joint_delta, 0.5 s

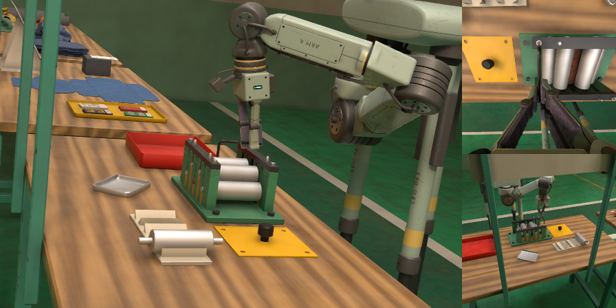R joints -83 111 70 111 56 108 -32, 564 153 162, -18 -1 -98, -7 -100 2, 3. Torso joints 618. Base. Camera 1219 1563 474, -39 -90 -22, -92 37 13

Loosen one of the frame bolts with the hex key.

R507497508497506496500497
